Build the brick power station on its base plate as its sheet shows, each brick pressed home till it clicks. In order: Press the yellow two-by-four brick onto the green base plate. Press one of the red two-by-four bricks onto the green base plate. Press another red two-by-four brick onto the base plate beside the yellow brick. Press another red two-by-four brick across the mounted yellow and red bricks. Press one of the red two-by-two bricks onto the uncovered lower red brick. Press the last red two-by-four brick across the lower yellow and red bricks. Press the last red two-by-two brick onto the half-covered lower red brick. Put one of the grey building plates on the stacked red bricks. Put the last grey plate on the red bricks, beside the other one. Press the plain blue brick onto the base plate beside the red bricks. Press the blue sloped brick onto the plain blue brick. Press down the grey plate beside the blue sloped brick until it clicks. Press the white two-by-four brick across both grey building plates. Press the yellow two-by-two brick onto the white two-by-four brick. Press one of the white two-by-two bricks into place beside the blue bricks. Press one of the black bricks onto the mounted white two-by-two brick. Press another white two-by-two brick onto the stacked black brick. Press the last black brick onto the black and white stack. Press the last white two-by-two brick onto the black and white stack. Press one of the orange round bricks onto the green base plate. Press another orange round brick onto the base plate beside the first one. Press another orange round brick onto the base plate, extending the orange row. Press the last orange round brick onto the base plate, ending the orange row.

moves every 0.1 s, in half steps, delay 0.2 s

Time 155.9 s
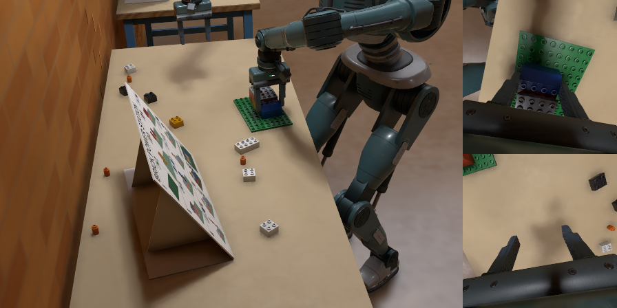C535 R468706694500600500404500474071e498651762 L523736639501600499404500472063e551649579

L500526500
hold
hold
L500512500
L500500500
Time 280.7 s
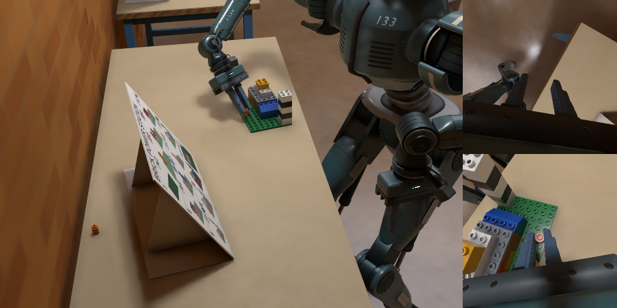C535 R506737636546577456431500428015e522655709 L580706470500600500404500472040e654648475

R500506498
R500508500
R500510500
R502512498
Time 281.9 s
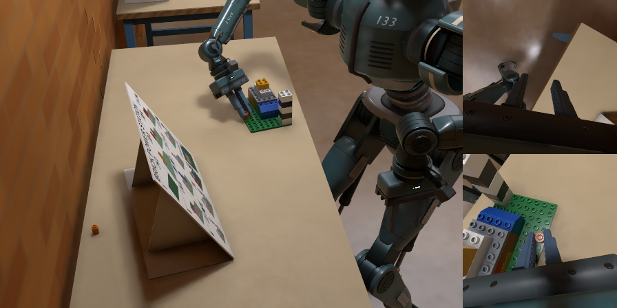C535 R506740635546577456431500428015e520655707 L580706470500600500404500472040e654648475

R500500500
R500496500
R500492500
R500490500
hold
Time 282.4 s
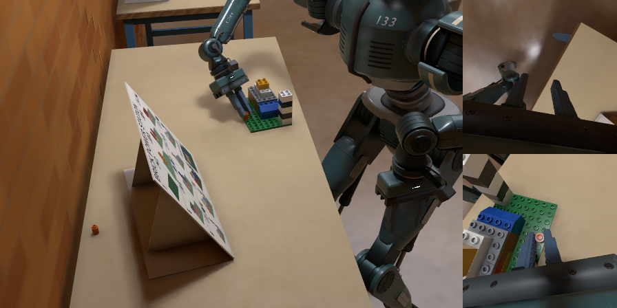C535 R506739635546577456431500428015e520655708 L580706470500600500404500472040e654648475

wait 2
R500502500500500500507
R500506500
R500510500
R500510500
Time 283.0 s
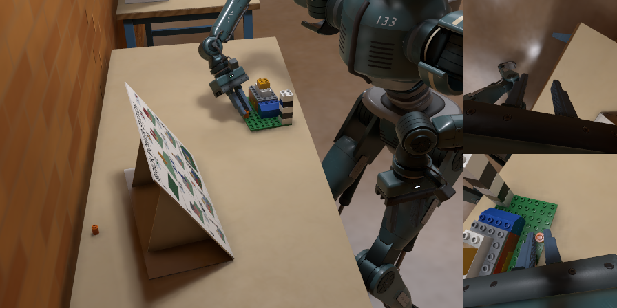C535 R506738635546577456431500428015e520655708 L580706470500600500404500472040e654648475

R502508500
R502510500500500498500
R502510500495500493500
R502510500493500493500
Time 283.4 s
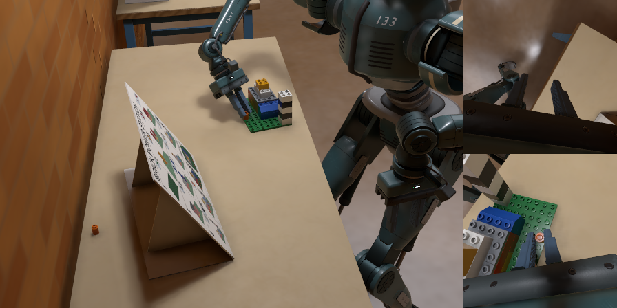C535 R506740635546577456431500428015e520655707 L580706470500600500404500472040e654648475

R502510500505500505507
R504510499517500516500
R504510499508500510500
R502506500496500497500
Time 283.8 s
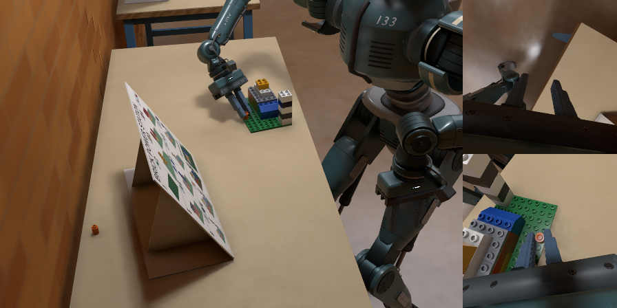C535 R506740635549574454431500427015e519655707 L580706470500600500404500472040e654648475

R500504502495500493500
R500500502
hold
R500500502
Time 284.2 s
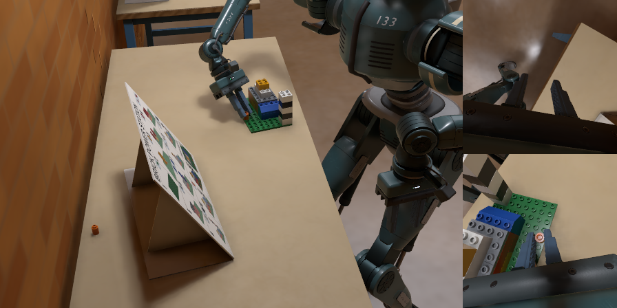C535 R506740635546577456431500427015e519655707 L580706470500600500404500472040e654648475

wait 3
R500500500500500500510
R500500500500500500508
hold
hold
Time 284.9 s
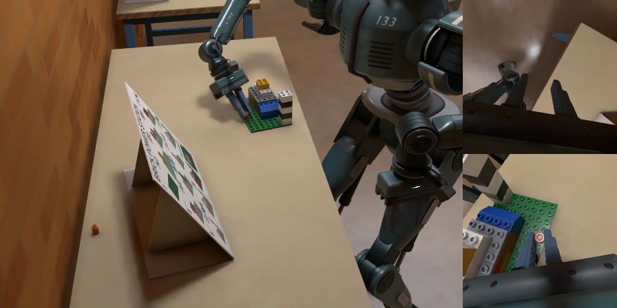C535 R506740635546577456431500427017e519655707 L580706470500600500404500472040e654648475

R500488500
R500466500
R492448498503500505500
R479442494510500512500
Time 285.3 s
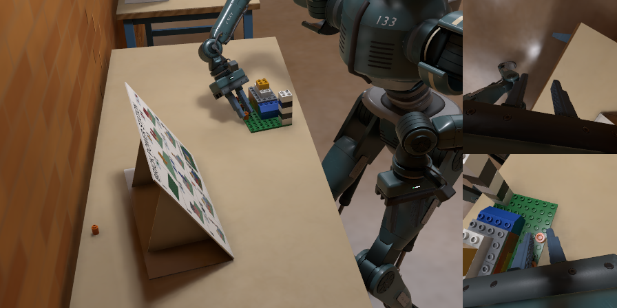C535 R506739635546577456431500427023e520655708 L580706470500600500404500472040e654648475

R457436489520500521500
R434434482528500530500
R419434477535500536500
R413438476537500538500
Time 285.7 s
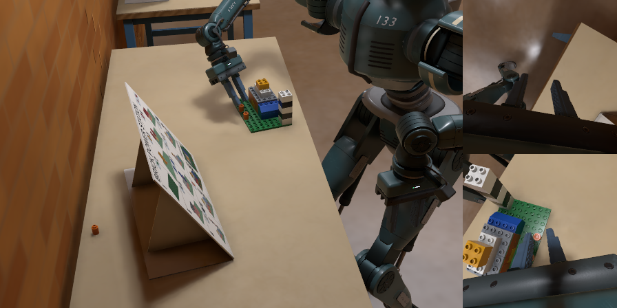C535 R503729635541582461431500427023e523654709 L580706470500600500404500472040e654648475

R417442477534500536500
R423446478530500531500
R438458483524500523500e452494457
R453470488515500517500e468488469 Le500494502
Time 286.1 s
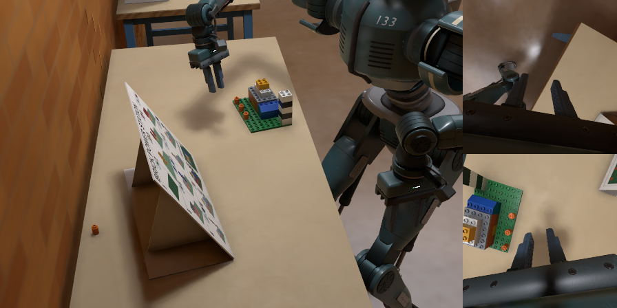C535 R483713630514598487431500427023e512654702 L580706470500600500404500472040e654648475

R471482492508500510500
R489492496
hold
hold
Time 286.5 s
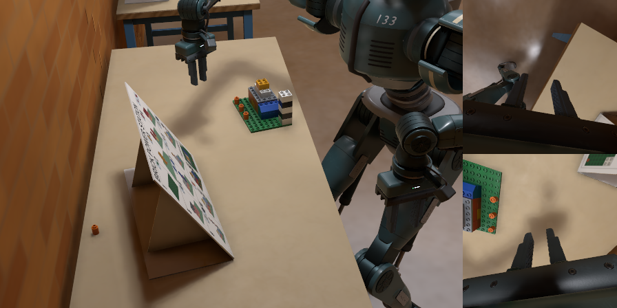C535 R473706627500600500431500428023e504653695 L580706470500600500404500472040e654648475

hold
R500500500
B501501497
B504506488
B509512475
B515519463
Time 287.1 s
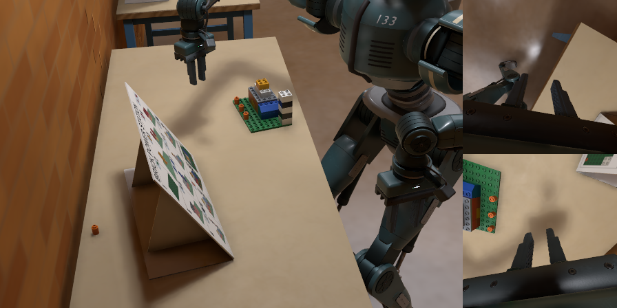C535 R473706627500600500431500428023e504653695 L579706470500600500404500472040e654648475

B519524452
B523528443
B525531437
B526532434
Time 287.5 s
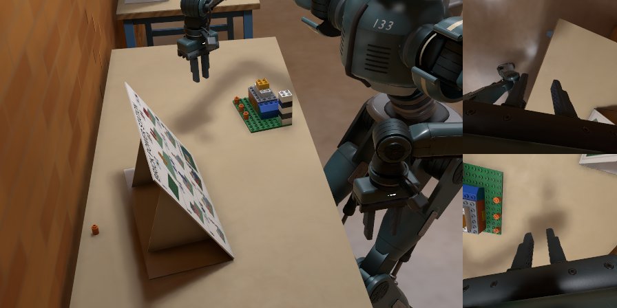C535 R475706631500600500424500435023e514653695 L565706464500600500402500482040e640648461

B527533433
B526532435
B524529440
B521525447
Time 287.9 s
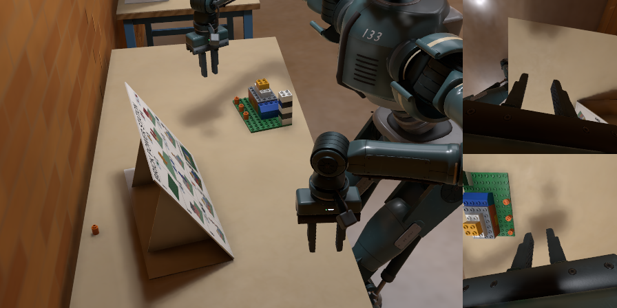C535 R481706637500600500414500449023e532653693 L540706457500600501400500499040e609648438

B517521457
B512516468
B508510479
hold
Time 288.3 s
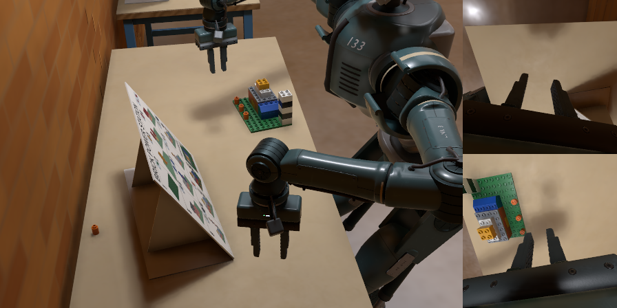C535 R487706642500600500406500465023e546653689 L514706454500600501401500517040e581648425

hold
hold
hold
hold
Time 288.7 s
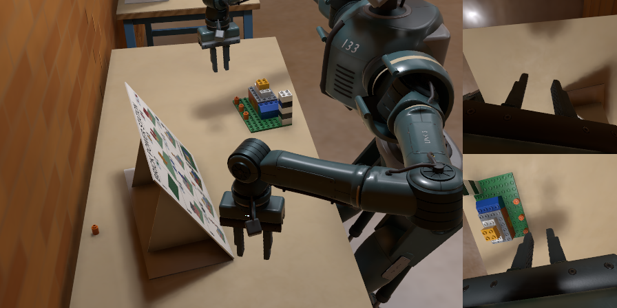C535 R489706643500600500405500470023e549653688 L507706454500600500402500522040e574648423

hold
L496498499502498500540
L478492496509490506500
L457486491518482512500
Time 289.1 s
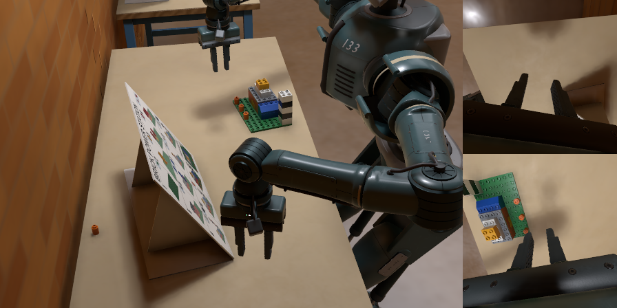C535 R489706643500600500405500470023e549653688 L507706454500600501402500521040e574648423

L441482488527472516500
L433478488535466517500
L433476490539464518500
L437476491540464516500
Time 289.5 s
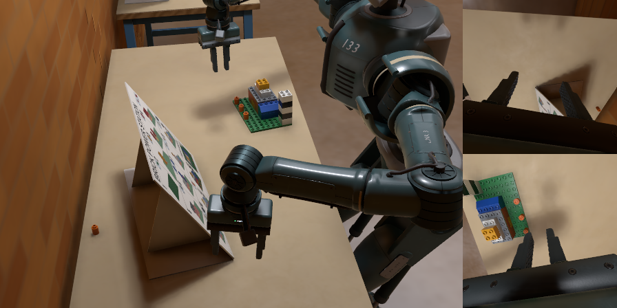C535 R489706643500600500405500470023e549653688 L498703453492599513401491508070e574648423

L439476489540466512500
L439476489543468511500
L437474489545468509500
L437474489545470507500
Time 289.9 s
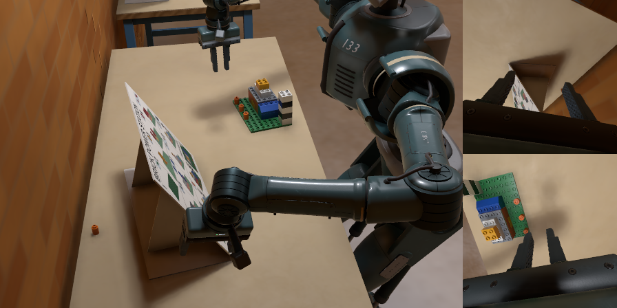C535 R489706643500600500405500470023e549653688 L484698450475589537404482478080e573648423

L435472487546472505500e464496507
L435472487546474505500e460496508
L443474488538480504500
L457482491526488501500
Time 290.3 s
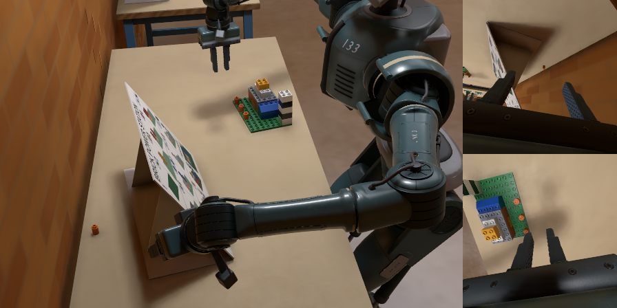C535 R489706643500600500405500470023e549653688 L469691447458569559414492449080e567648424

L476490495514494501500
hold
hold
hold
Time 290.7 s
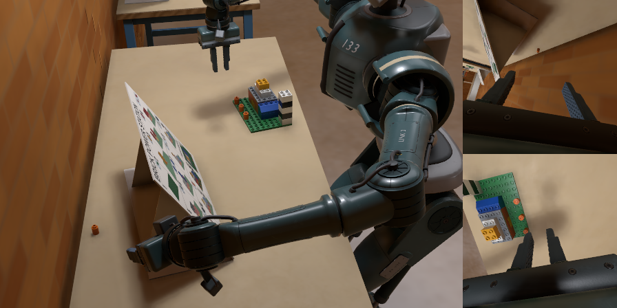C535 R489706643500600500405500470023e549653688 L461688446452557567419500442080e560648426

R514494509
R531488519
R549480531
R558476536
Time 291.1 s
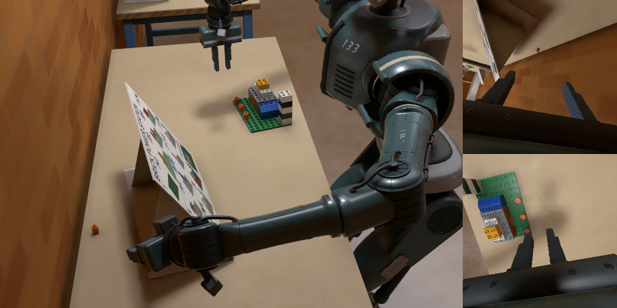C535 R490705644500600500405500470023e550653688 L461688446452557567419500442080e560648426

R558476536
R552480533500500500500
R539484527
R529488518
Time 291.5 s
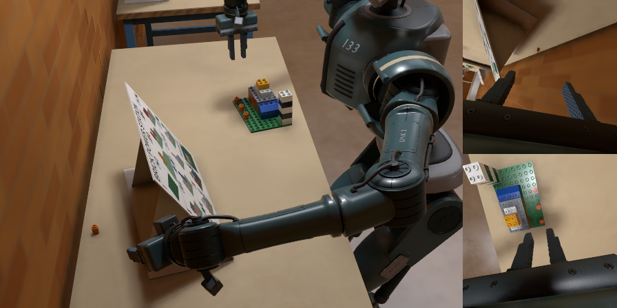C535 R503700652500600500405500470023e564653691 L461688446452557567419500442080e560648426

R514494509
hold
R500500500
hold
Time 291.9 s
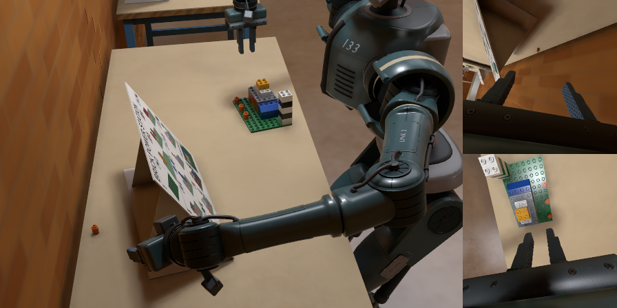C535 R508698655500600500405500470023e573654691 L461688446452557567419500442080e560648425

hold
R500510500e500512500 L500510500e500508500
R500526500e500528500 L500526500e500524500
R500540500e500540500 L500540500e500540500
R500550500e502544500 L500550500e500546500
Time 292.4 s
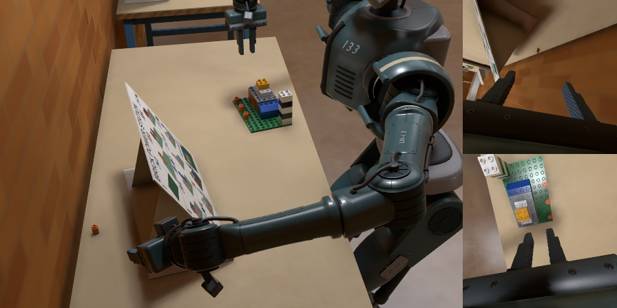C535 R508700655500600500405500470023e573655691 L461689446452557567419500442080e560649426

R500554500e502544500 L500554500e500546500
R500548500e502542500 L500548500e500546500
R500540500e500542500 L500540500e500542500
R500532500e498544500 L500532498e500540500
